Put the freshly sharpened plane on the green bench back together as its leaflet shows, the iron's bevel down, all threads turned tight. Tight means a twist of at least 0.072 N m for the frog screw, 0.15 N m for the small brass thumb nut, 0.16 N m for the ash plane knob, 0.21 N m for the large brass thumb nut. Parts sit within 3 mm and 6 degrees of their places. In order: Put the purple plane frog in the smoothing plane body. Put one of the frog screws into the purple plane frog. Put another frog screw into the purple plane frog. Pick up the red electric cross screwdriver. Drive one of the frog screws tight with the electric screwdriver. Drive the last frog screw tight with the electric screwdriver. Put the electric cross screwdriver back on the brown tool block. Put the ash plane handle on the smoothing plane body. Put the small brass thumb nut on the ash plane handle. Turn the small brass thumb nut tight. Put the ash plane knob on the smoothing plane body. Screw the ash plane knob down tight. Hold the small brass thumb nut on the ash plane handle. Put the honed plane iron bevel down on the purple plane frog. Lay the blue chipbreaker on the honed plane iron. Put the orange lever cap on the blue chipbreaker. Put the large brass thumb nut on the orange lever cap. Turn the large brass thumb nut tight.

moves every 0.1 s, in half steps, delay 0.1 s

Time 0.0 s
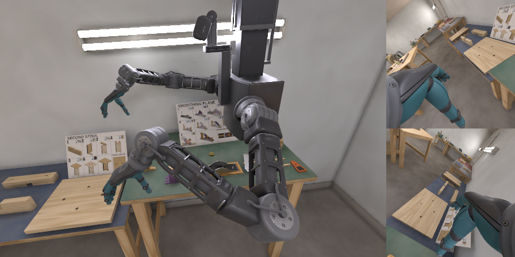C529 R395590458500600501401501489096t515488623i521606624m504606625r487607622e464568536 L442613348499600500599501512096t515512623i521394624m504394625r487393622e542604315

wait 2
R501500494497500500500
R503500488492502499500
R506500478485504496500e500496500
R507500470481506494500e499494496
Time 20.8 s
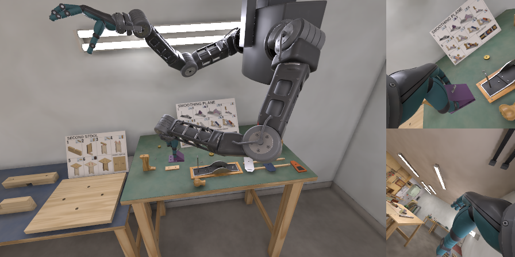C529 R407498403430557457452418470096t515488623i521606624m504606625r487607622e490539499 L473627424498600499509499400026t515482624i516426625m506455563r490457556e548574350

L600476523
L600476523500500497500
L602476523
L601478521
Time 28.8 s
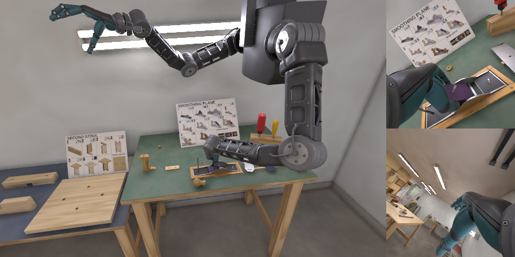C529 R407498403430557457452418470096t515488623i521606624m504606625r487607622e490539499 L520659435506600500510499401026t516482624i516426625m506455563r490457556e574580348

L500496500
L499500498
L499504498
L499504498
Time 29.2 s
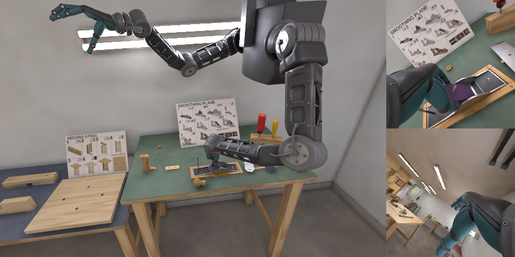C529 R407498403430557457451418470096t515488623i521606624m504606625r487607622e490539499 L520659435504600499509498400026t516482624i516426625m506455563r490457556e574580348

hold
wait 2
L499502498t503463488i505537486
Lt500479496i501518497m500500501r500500501
Lt500496502i501500502m500501505r500501503
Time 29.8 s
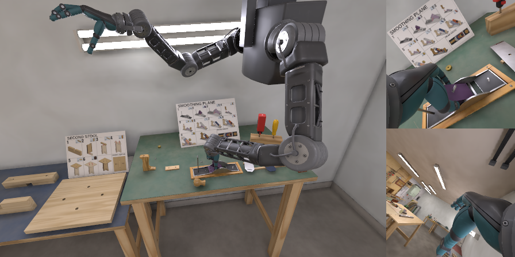C529 R407498403430557457451418470096t515488623i521606624m504606625r487607622e490539499 L520659435504600499509499400026t516482624i514426625m506455563r490457556e574580348

Lt500522501i501479501m500502508r500501505
Lt499529498i500473498m500501509r500501505
Li500478497r500501506
L501500502t500512497i501489498r500501505
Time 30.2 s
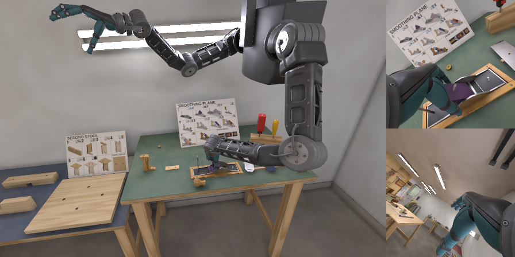C529 R407498403430557457452418470096t515488623i521606624m504606625r487607622e490539499 L520659435504600499509498400053t515500626i515407626m506457571r490458560e574580348

Li500495499r500501504
Li500497499
hold
L500488500t500485501i500511501
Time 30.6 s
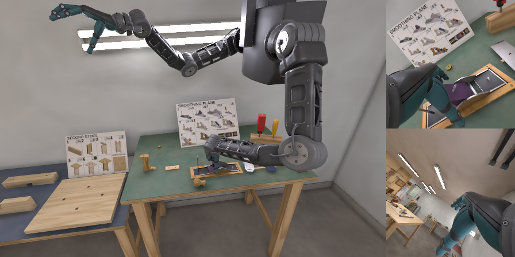C529 R407498403430557457452418470096t515488623i521606624m504606625r487607622e490539499 L520659435504600499509498400071t515512623i515395624m506457574r490460566e574580348

L501464502t500484501i500512501
L500440503t500487498i500512498
L500426503499500498500t500492493i500512489
L500418503t501489485i501513482
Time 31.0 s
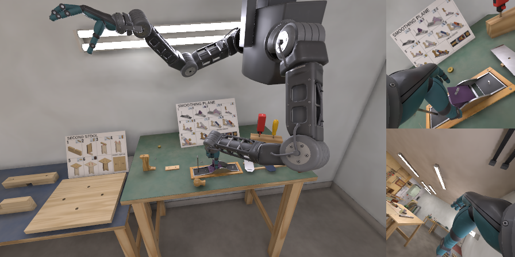C529 R407498403430557457452418470096t515488623i521606624m504606625r487607622e490539499 L520653435504600499510498400049t515496624i515409625m506457574r490460566e574579346

L500412500t500490485i501510486
L502430499t501489489i502510493
L500464500t501489496i501510499
Lt501489499i501510500
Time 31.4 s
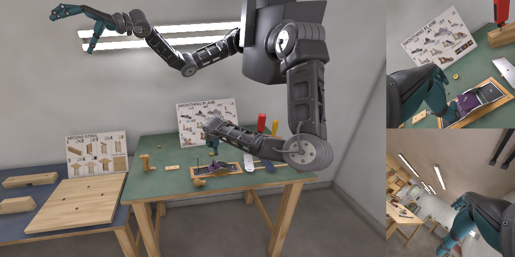C529 R407498403430557457452418470096t515488623i521606624m504606625r487607622e490539499 L520637435504600498510498401027t516483608i516425608m506457574r490460566e573576342

L500500500t501492500i501505500
Lt499502499i500502499
L500500500t500497497i501508496m500500498r500500498
Lt500501500i500501500m500500501r500501500
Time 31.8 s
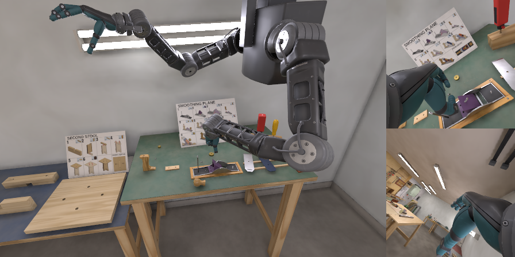C529 R407498403430557457452418470096t515488623i521606624m504606625r487607622e490539499 L520635435504600498510498401013t517473607i518434607m506457574r490460566e573575341

Lt501498501m500500501r500500501
Lt500497500i500502501m500500501r500499500 B501500499
Lt500498500i500499501r500499500 B503500491
B508500477
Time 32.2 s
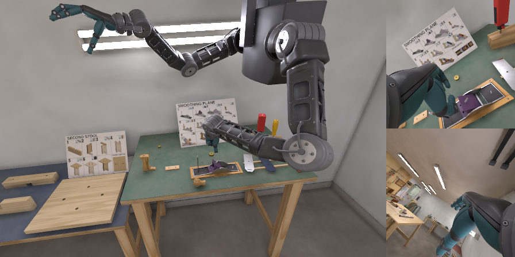C529 R407498403430557457451418470096t515488623i521606624m504606625r487607622e490539499 L520636435504600498510498401010t517472606i518436607m506457574r490460566e573575342

B514500460
B520501445
B524502433
B526502427
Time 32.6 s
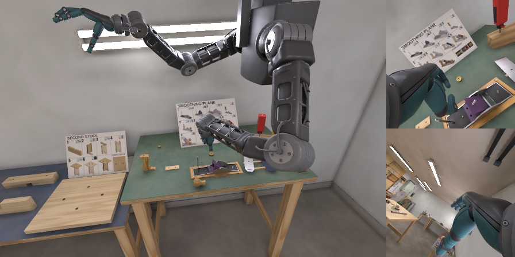C529 R398498420426557464449418475096t515488623i521606624m504606625r487607622e490539507 L513636441504600498500498400010t517471606i518435608m506457574r490459566e557575342

B527503425
B525505429
B522506437
B517506449
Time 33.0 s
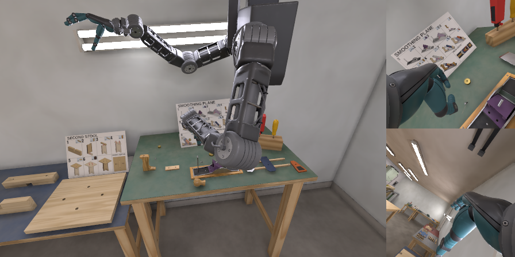C529 R384498456420557480445418486096t515488623i521606624m504606625r487607622e492539523 L501636453503600497480498402010t517471606i518435608m506457574r490459566e524575348

B512504464
B506502481
hold
hold
